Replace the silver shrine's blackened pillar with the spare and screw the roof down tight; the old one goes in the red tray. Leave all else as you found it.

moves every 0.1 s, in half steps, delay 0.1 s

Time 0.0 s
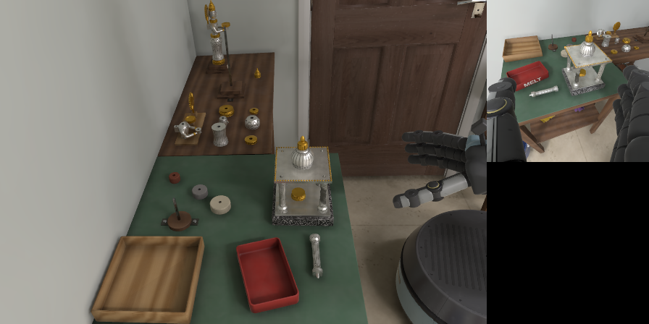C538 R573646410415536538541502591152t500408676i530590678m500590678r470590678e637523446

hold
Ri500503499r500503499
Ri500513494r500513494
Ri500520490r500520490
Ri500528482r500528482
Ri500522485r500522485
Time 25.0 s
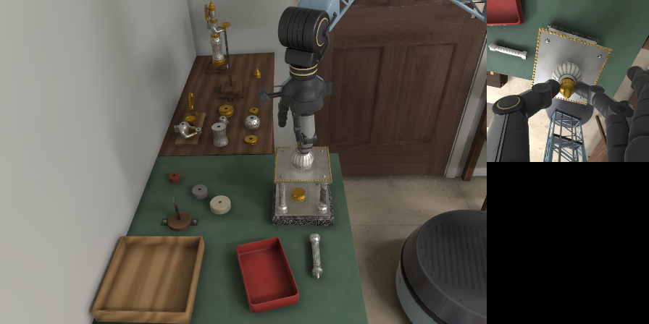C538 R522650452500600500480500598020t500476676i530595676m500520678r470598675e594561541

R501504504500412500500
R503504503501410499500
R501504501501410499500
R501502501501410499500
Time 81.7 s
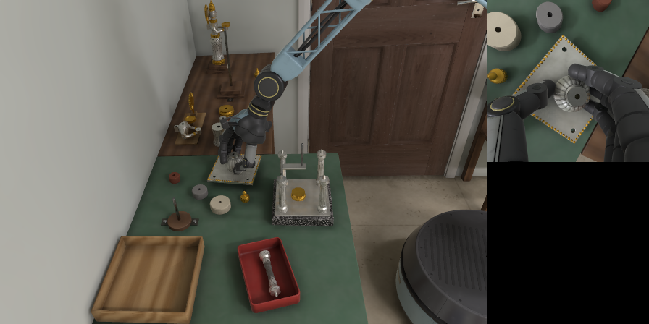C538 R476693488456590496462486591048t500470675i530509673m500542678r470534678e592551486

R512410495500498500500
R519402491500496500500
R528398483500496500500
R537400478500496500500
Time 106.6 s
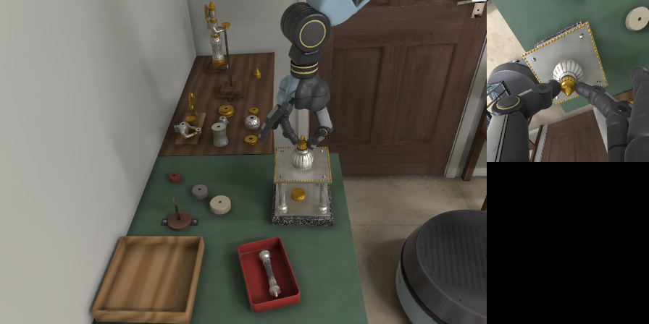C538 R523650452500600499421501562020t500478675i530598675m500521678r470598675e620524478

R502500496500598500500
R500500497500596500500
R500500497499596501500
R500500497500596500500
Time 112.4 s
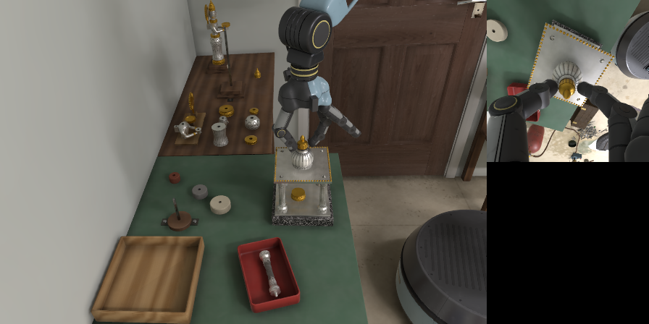C538 R523651452500600500597500525026t500474676i530624657m500523678r470625657e606538520

R501500499500550500500t500504498i500497502m500494497r500496503
R501500499500578500500t500507497i500493506m500488495r500493506
R501498499499594499500t500509497i500490508m500487495r500493506
R500498500499598499500t500509497i500492506m500488496r500492506
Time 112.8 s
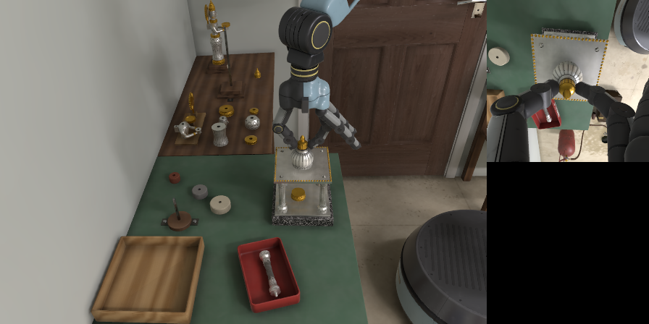C538 R523652451500600500599500483021t500476675i530618663m500520677r470620661e607535516

R500498500500598500500t500509497i500494504r500492506
R500498497500598500500i500497502r500492506
R500498497500598500500r500492505
R500498500500598500500r500492505
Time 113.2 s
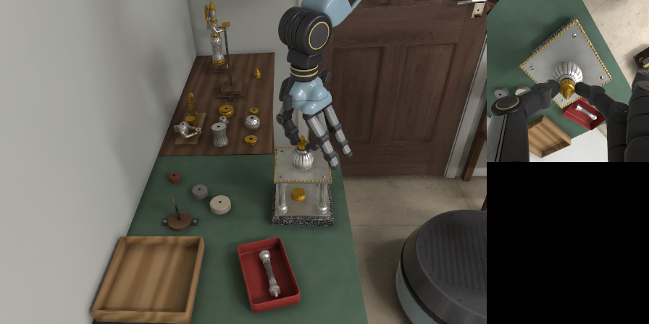C538 R523652451500600499564499423020t500476675i530606672m500520677r470611668e610531508

R500496500500598500500r500492505
R500498500500598500500i500503498r500492504
R500498500499598499500
R500496500500598500500
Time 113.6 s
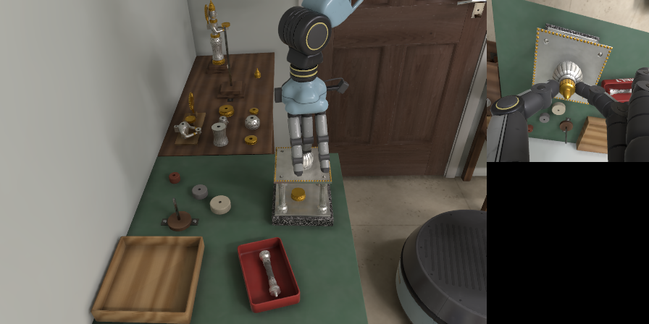C538 R523652451500600500499500400021t500476675i530605672m500520677r470601673e613528500

R500498500500598500500i500502498r500495502
R500496500500598500500
R500496500499598501500
R500496500499598501500
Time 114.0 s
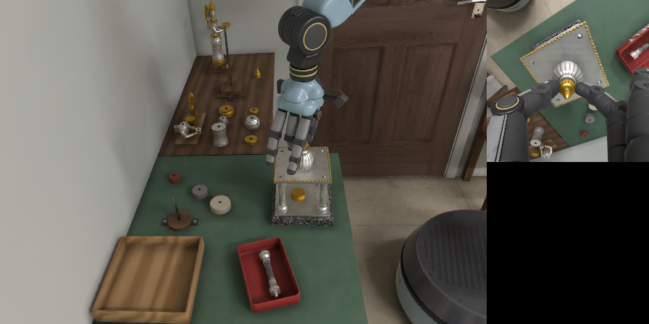C538 R523652451500600500435500424021t500476675i530603674m500520677r470596676e615526492

R500496500500598500500
R500498500499598499500
R500496500499598499500
R500496500500598500500
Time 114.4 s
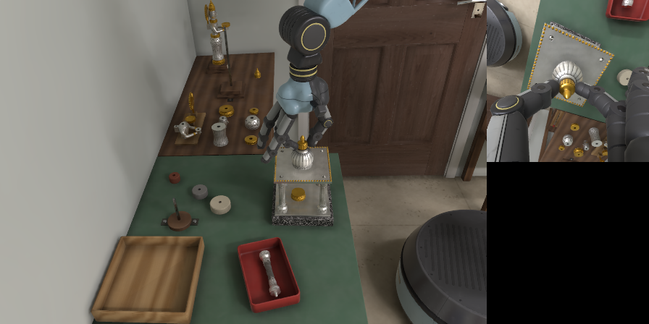C538 R523652452500600500403500476021t500476675i530602674m500520677r470595676e617525485

R500496500500598500500
R501496499500598500500
R500496500500598500500
R501496499500598500500
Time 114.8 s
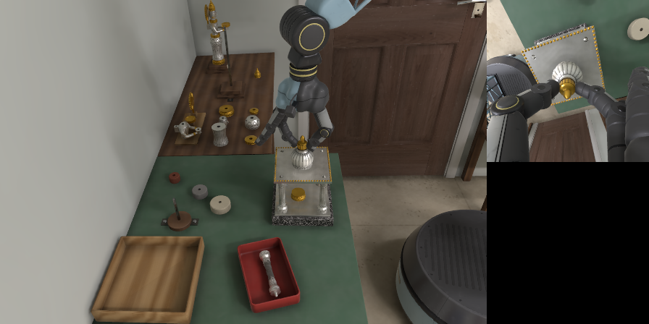C538 R523652452500600500415501552021t500476675i530602674m500520677r470595676e619524479

R501496499499598501500
R500496500499598501500
R500496500499598499500
R501496499499598499500
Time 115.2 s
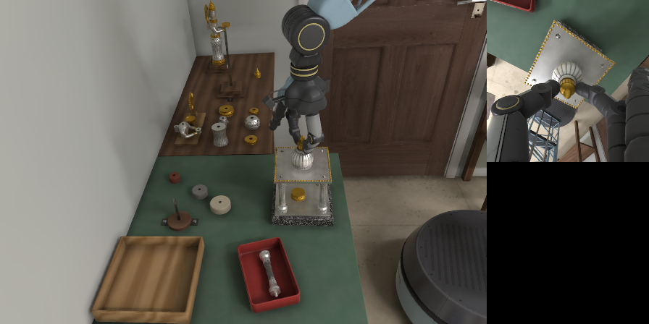C538 R523652452500600499469500595021t500476675i530602674m500520677r470595676e621524472

R501496499500598500500
R501496499500598500500
R501498499499598499500
R501498499499598499500
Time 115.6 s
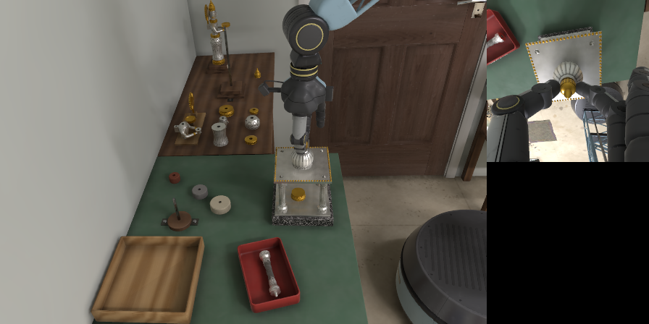C538 R523652452500600499538501592021t500477675i530602674m500521678r470595676e623525465

R501498499500598500500m500486495
R501498499500598500500
R501496499500582500500
R501496499500546500500
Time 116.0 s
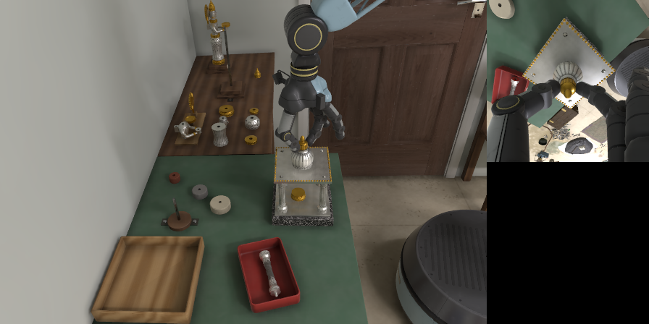C538 R523652452500600499589500547021t500477675i530602674m500521678r470595676e625526458

R501498499500516500500
hold
hold
R501496499500496500500t500505498i500504498m500491497
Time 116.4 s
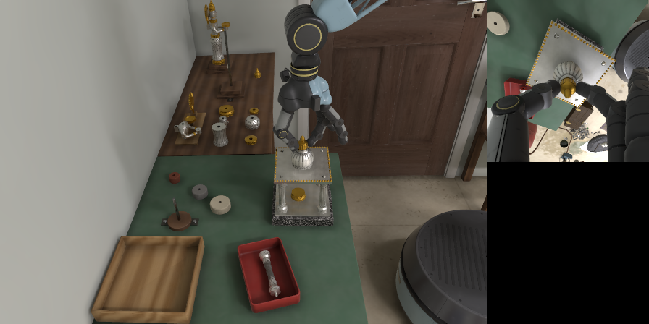C538 R523652452500600499594500534021t500477675i530601674m500521678r470595676e625527455

R501498499500492500500t500501500i500501500m500498500
R501498499500484500500t500499500m500501500
R501498499500470500500
R501500501500444500500t500499500m500501500
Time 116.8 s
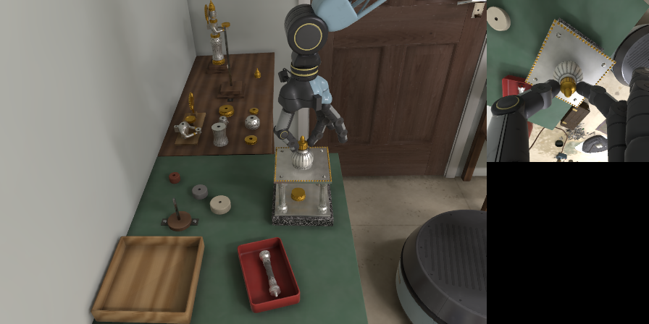C538 R523651451500600499591500541023t500476675i530601674m500523678r470595676e625527456

R500500503500418500500t500499500
R500500503500404500500t500495500i500506497m500505500r500505497
R500498503501400501500m500505499
R501500501501402501500t500497500i500506496r500506497
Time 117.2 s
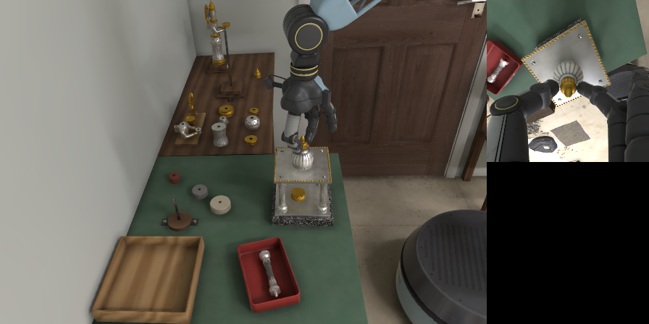C538 R523651451500600499554501584028t500473675i530602674m500525678r470597675e624526461

R500500500500402500500t500498500i500512492m500502500r500512493
R499500501500402500500i500514490r500514492
R499500501500402500500r500515491
R500500500501402501500t500499500i500507494r500512492
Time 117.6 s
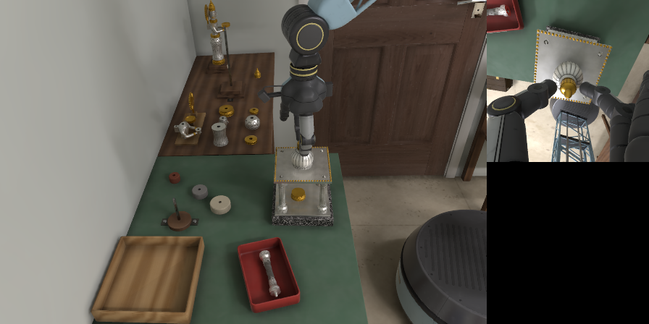C538 R523652452500600499486501599034t500471676i530615665m500528678r470610667e622525468

R500500500501402501500i500505496r500510492
R500500500500402500500i500505496r500508494
R500498500500402500500i500505496r500506495
R500500500500402500500i500505495
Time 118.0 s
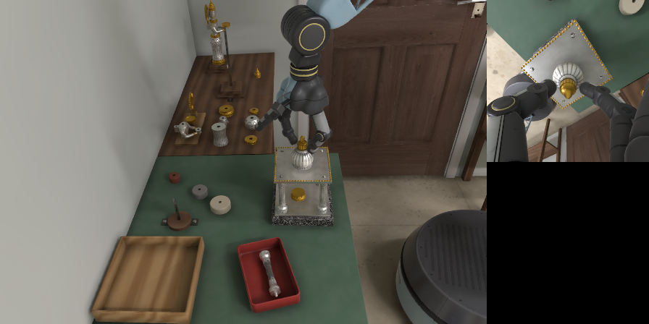C538 R523652452500600500425500566035t500470676i530620662m500528678r470623658e620524475

R500500500500402500500i500504496
R500500500500404500500i500504496
R500500500500404500500
R501500499500402500500
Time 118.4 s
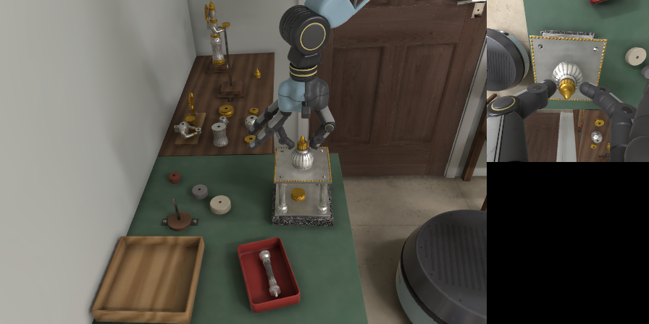C538 R523652451500600499400500502035t500470676i530620661m500528678r470625657e618524482

R500500500501402501500
R500500500501402501500
R501500499500402500500i500505496
R501500501500402500500
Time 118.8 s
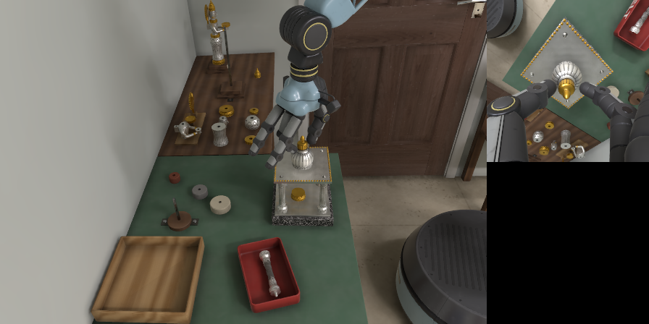C538 R523651451500600500423500437035t500470676i530621660m500528678r470625657e617525489

R501502501500402500500
R503500500500402500500i500501499
R500500500500402500500
R501500501501404501500
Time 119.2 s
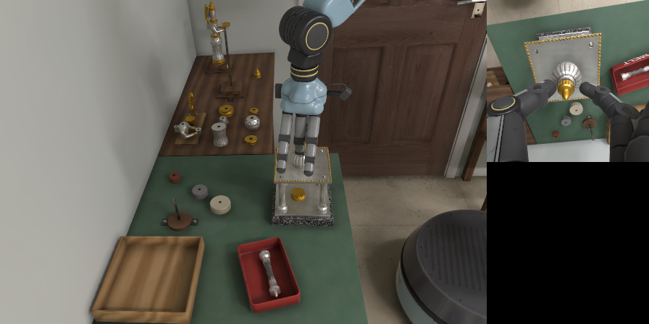C538 R523652451500600499482499402035t500470676i530625657m500528678r470625657e614527496

R501500501501404501500
R501500499500402500500e483516542
R500500500500402500500
R500502503500402500500
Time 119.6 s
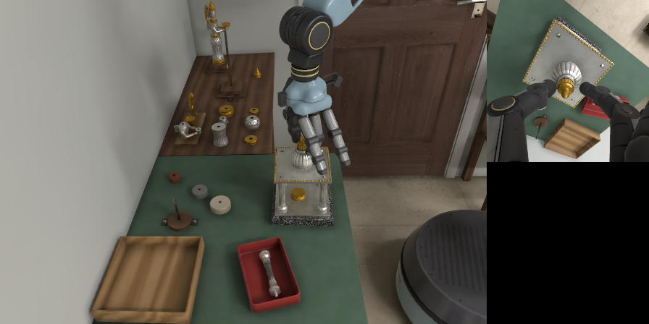C538 R523652451500600499550499414035t500470676i530625657m500528678r470625657e612529504

R503500500500402500500
R500500500501402501500
R501502501501404501500
R501500501500404500500
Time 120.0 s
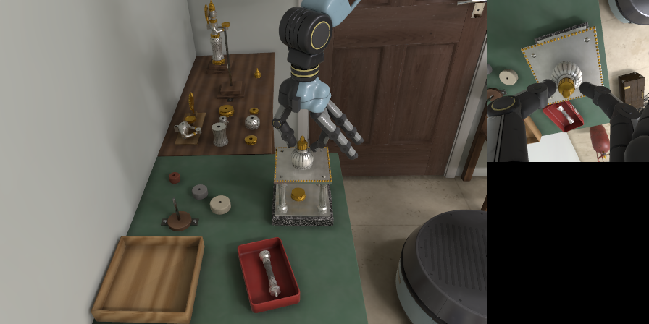C538 R523652451500600500594500467035t500470676i530625657m500528678r470625657e609533512

R500500500500402500500
R499500501500422500500
R500502500500460500500
hold
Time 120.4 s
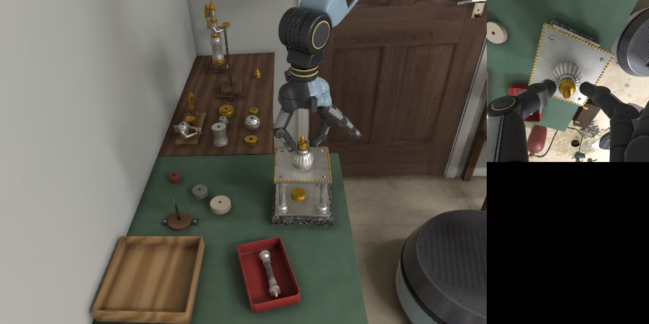C538 R523652451500600499596500526035t500470676i530625657m500528678r470625657e606537519

hold
hold
R500498500500504500500t500503500m500497500
R500498500500506500500t500506500m500493500
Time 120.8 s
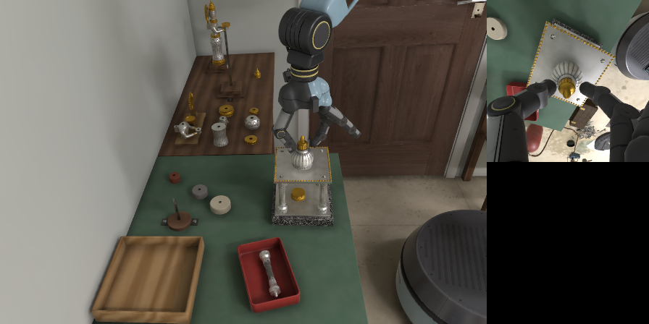C538 R523652451500600499596500527035t500470676i530625657m500528678r470625657e605538520

R500500500500514500500t500510500m500490500
R500500500500528500500t500501500m500498499
R501500499500556500500t500503499i500497503m500494498r500497503
R503498500500582500500t500506497i500493506m500490496r500493506
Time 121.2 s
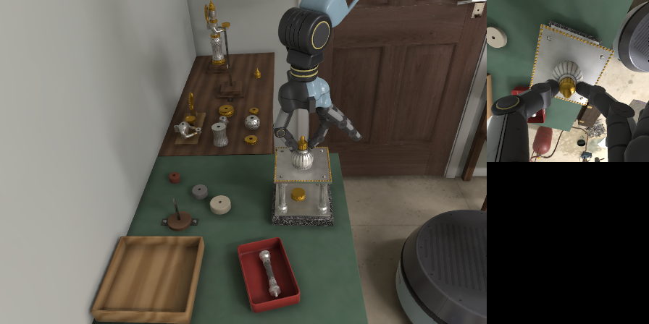C538 R523652451500600499599500512024t500475676i530625657m500522678r470625657e606537518

R501498499500596500500t500509497i500493506m500487496
R500498500499598499500i500492506m500489496r500492506
R500498500499598499500t500510497i500492506m500489496r500492506
R501498501500598500500i500492506r500492506
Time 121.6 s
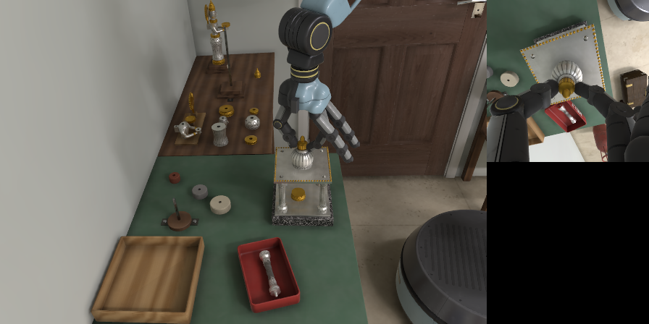C538 R523652451500600499585499448021t500475675i530616664m500519677r470617663e609532511

R501498501500598500500i500492505r500492505
R501496501500598500500i500492505r500492505
R503498500499598499500i500492505r500492505
R503498500499598499500i500492505r500492505
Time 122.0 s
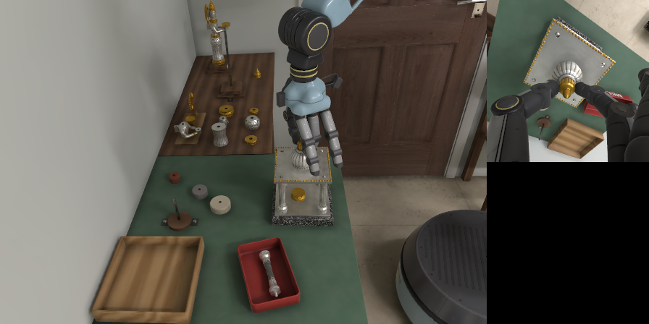C538 R523652451500600499531499405020t500475675i530607670m500519677r470607670e612529503

R503496500500598500500i500492504r500492504
R503496500500598500500
R504496499499598499500
R503496500499598499500i500496501r500496502
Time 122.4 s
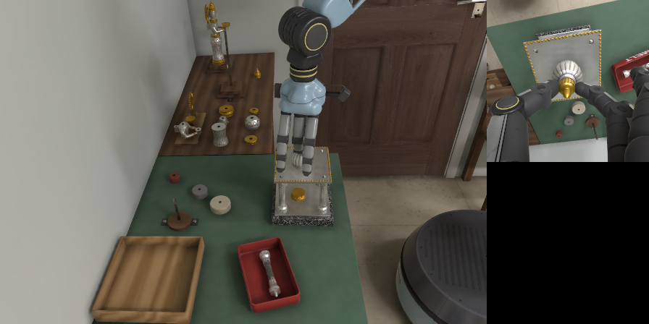C538 R522652451500600499462499408020t500476675i530598675m500520677r470598675e614527495

R503496497500598500500
R503496497500598500500
R503496497499598499500
R502496496499598499500
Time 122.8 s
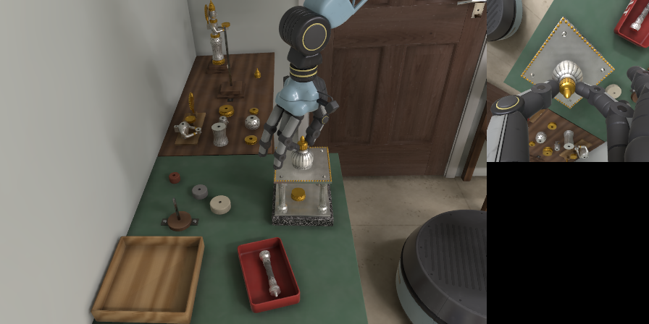C538 R523652452500600500411500454021t500476675i530595676m500520677r470595676e617525488

R502496496500598500500
R502496496500598500500
R500496497500598500500
R500496497499598499500
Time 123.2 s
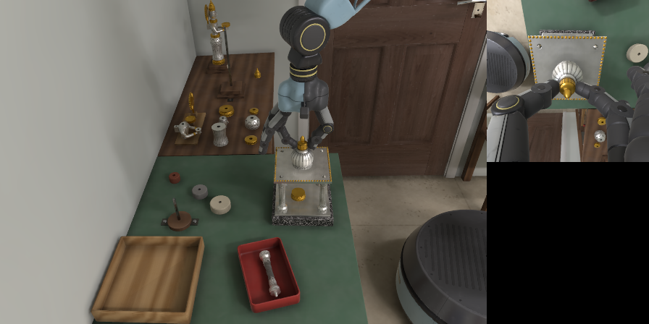C538 R523652452500600500403500523021t500476675i530594676m500520677r470595677e619524481

R500496497499598501500
R500496497499598501500
R500496497500598500500
R500496497499598499500
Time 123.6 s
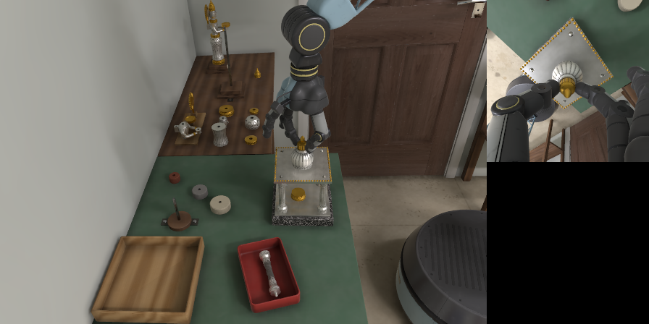C538 R523652452500600499441501581021t500476675i530595676m500520677r470595677e621524475

R500496497500598500500
R499496499500598500500
R499496499500598500500
R499496499500598500500
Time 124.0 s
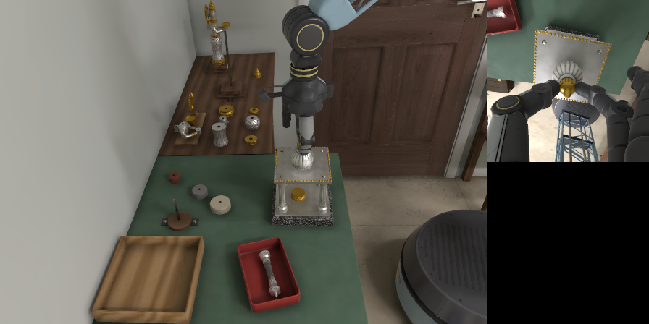C538 R523652452501600500507500600021t500477675i530595676m500521677r470595677e622525468

R499496499500598500500m500486495
R500496500500598500500
R500496500500598500500
R500496500500598500500
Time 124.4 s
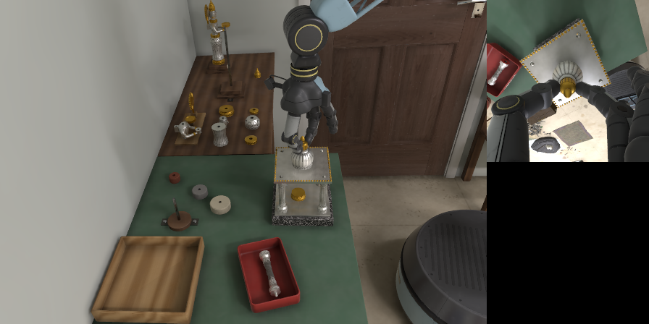C538 R523652452500600500570500571021t500476675i530595676m500521678r470595677e624526460

R500496500500578500500
R500496500500540500500
hold
hold
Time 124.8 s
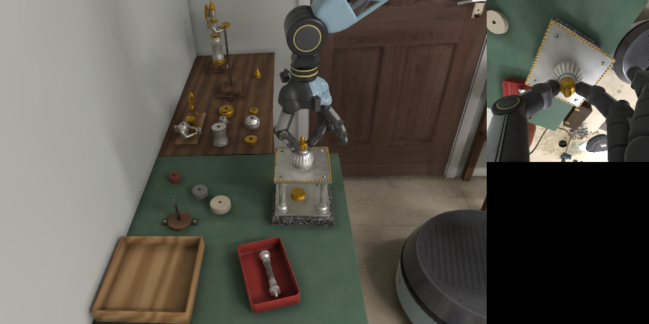C538 R523652451500600500594500534021t500476675i530595676m500521678r470595677e625527455

R501496501500496500500t500506498m500490496
R501496501499494501500t500502499m500496499
R501496501499486501500t500499500m500501500
R501496501500472500500
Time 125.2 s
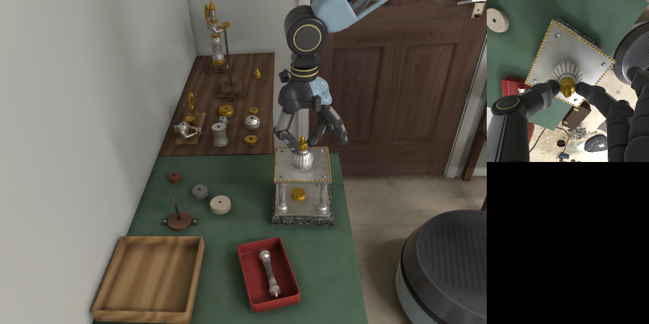C538 R523652451500600499593500537022t500476676i530595676m500521678r470595677e625527455

R500498500501444501500t500499500m500501500
R500500500501418501500m500501500
R500500503500404500500t500497500i500502499m500503500r500502499
R499500501500402500500t500496500m500505500
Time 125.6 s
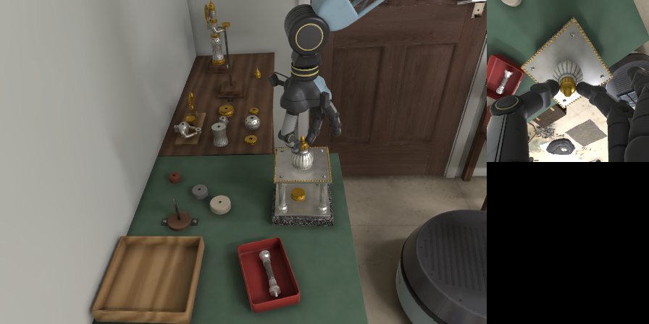C538 R523652452500600500567500574025t500475676i530595676m500523678r470595677e625526459

R500500500500402500500i500504498m500504500r500504498
R500500500501402501500i500516492m500503500r500515491
R500500500501402501500t500498500i500520489r500517490
R500500500500402500500i500516490r500516490
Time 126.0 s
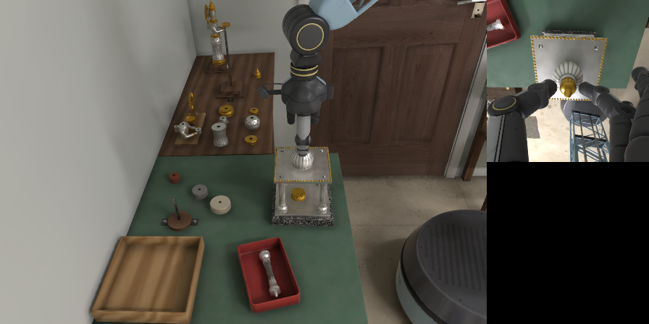C538 R523652452500600500512500599032t500471676i530600673m500527678r470600674e623525466

R500500500500402500500i500514489r500514491
R499500501500402500500i500510492r500511492
R500500500500402500500i500508494r500509493
R500498500500402500500i500504497
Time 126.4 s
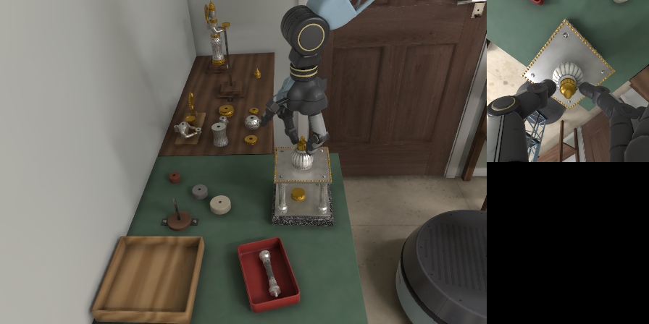C538 R523652452500600500445500583034t500470676i530620660m500528678r470620661e621524473

R501498501501402501500r500504497
R500500500501402501500i500501499r500502498
R500500500500402500500
R500500500500402500500
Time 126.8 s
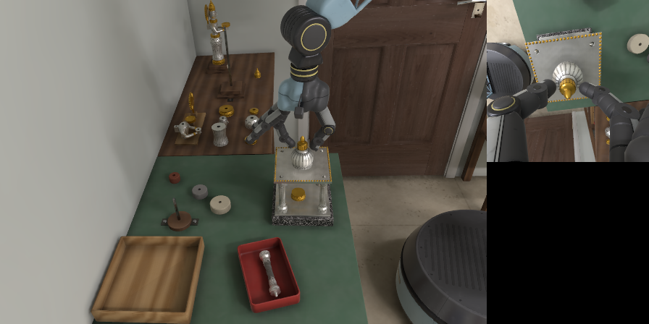C538 R523652451500600500402500519034t500470676i530624657m500528678r470623658e619524480

R500500500500414500500r500502498
R501500499500448500500r500503497
hold
hold
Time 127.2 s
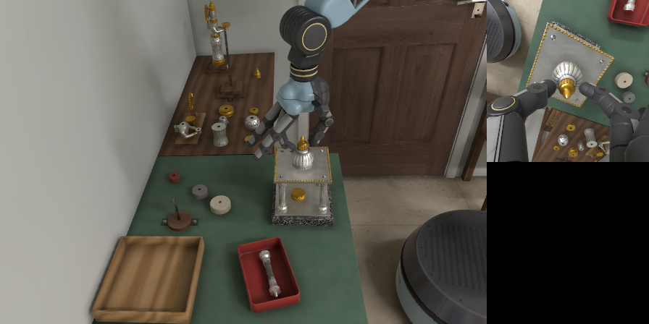C538 R523652451500600500404500471034t500470676i530625657m500528678r470622659e618525486

hold
R499500501500504500500t500502500m500498500r500502498
R500500500500506500500t500506500m500494500
R501500501500514500500t500509500m500491500
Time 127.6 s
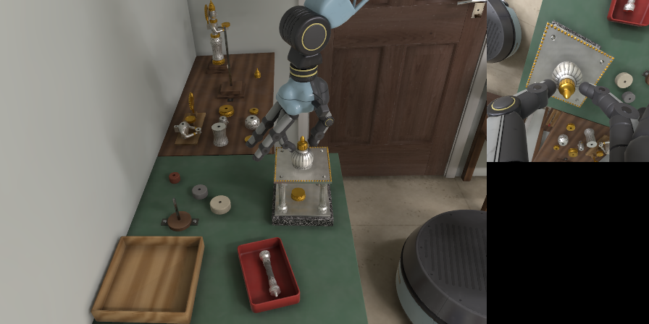C538 R523652451500600500404500471033t500470676i530625657m500527678r470622660e617525486

R501500501500528500500t500501500m500499500r500503497
R501500501500556500500t500505499i500497502m500493498r500502498
R500500500499582499500t500510496i500493506m500484493r500499501
R500498500499596499500t500517493i500493506m500475489r500495504
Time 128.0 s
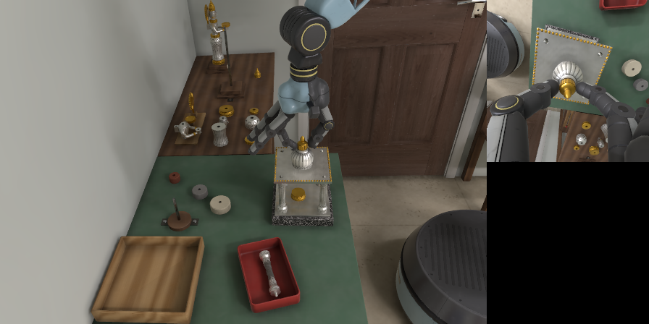C538 R523652452500600500400500500023t500475676i530623658m500521678r470621661e618524483

R501498501500598500500i500492506r500493506
R501496501500598500500t500516494i500492506m500476490r500492506
R501496501500598500500i500492506r500493505
R501496501500598500500i500492505r500495504
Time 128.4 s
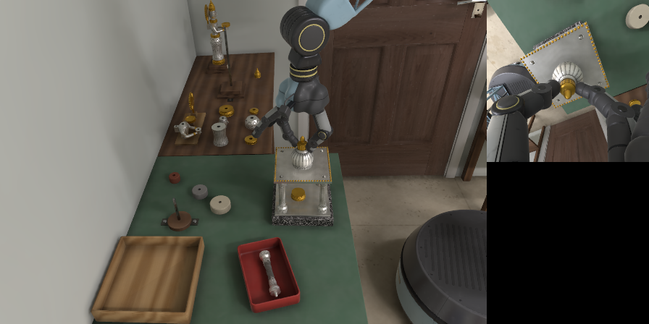C538 R523652452500600500418501558020t500477675i530615664m500520677r470614666e620524477

R503496503500598500500i500492505
R504496502500598500500i500492505
R504496502500598500500i500492505r500499500
R504496502500598500500i500492504
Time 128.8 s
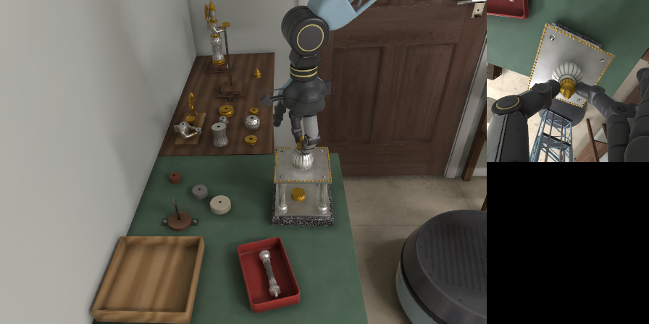C538 R523652452500600500484500599020t500477675i530605671m500520677r470609670e622524470

R504496502499598499500i500493503r500498501
R504496502499600499500i500495502r500495503
R504496502500600500500i500496502r500494503
R504496502500598500500
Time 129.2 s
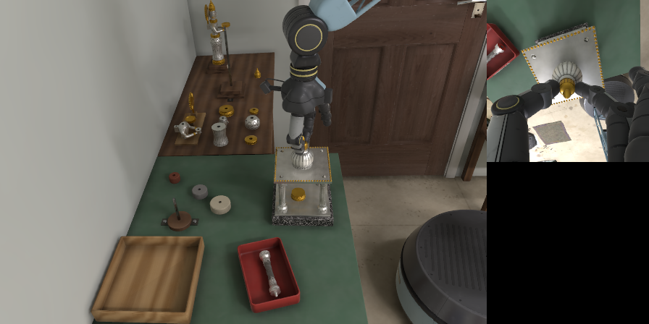C538 R523652452500600499552500586020t500476675i530597675m500519677r470605672e623525463

R503496500500598500500
R501498501499588499500m500478491r500496502
R501498501500552500500r500495502
R503498503500518500500
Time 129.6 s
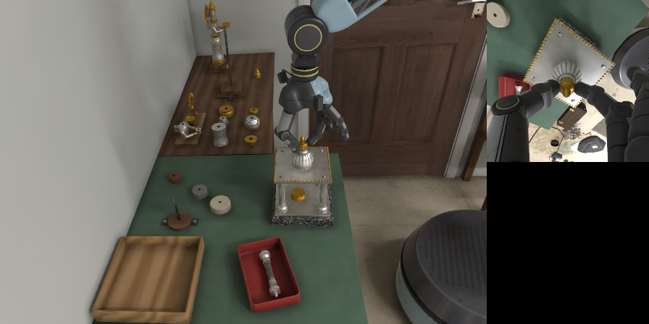C538 R523652452500600499593500538019t500476675i530594676m500519677r470599674e625527456

hold
R501500501r500498501
hold
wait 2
R501498501
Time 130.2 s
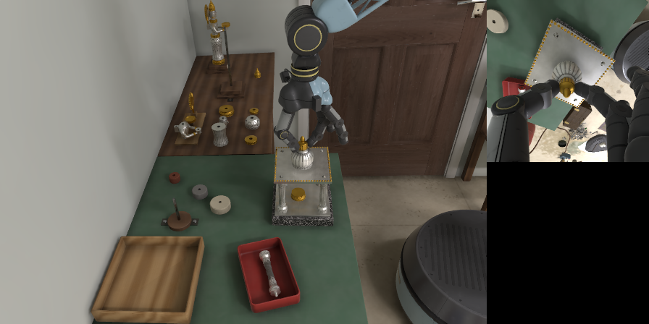C538 R523652452500600500593500536019t500476675i530594676m500519677r470594676e625527455

Rt500515494m500480492
Rt500507498m500491497
R501496501t500499500m500499500
Rm500501500
R500496500
R500496500t500500499m500501500
R500496500t500499500m500502500
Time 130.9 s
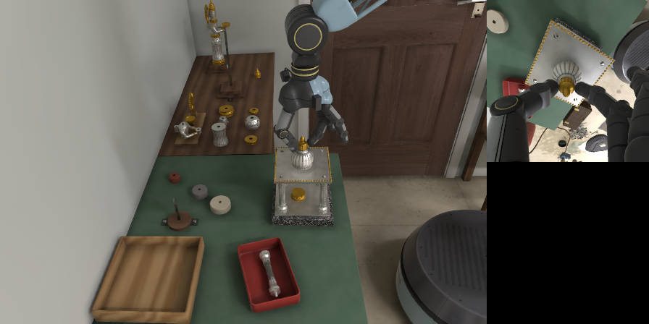C538 R523651452500600499594500535024t500474676i530594676m500521677r470594676e625527455

R501494501t500494500i500506497m500506500r500506497
R501494501t500489500i500516491m500511500r500517491
R500488500t500488500i500520489m500513500r500520488
R500480500t500488500i500520488m500513501r500516490
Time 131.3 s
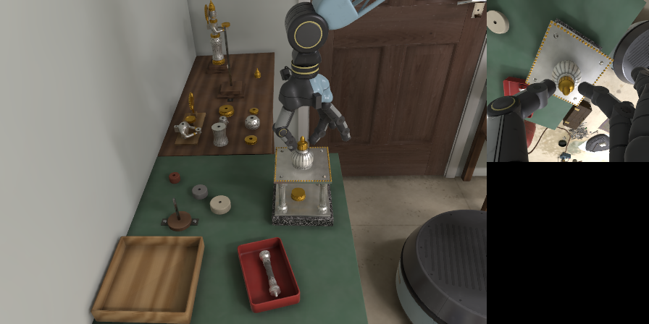C538 R524650452500600499594500535037t500467676i530604672m500528677r470604672e626527455

R503458500t500489500i500515489m500513501r500515489
R504436502t500488500i500509492m500513500r500511491
R521420505t500488500m500512500
R545418511m500509500r500504497
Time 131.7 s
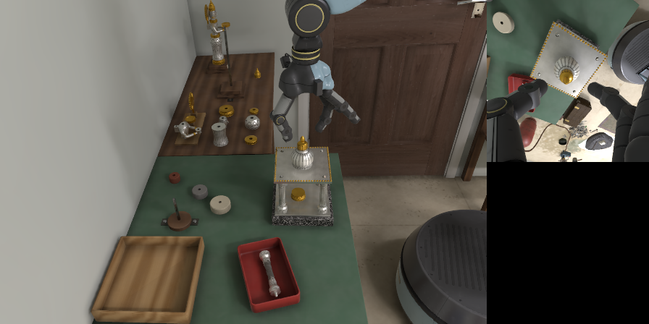C538 R524641452500600499594500535065t500455676i530619662m500543678r470621660e629524456

R566424517i500508493
R577432523r500501499
R570450518i500505496
R556464515i500502498
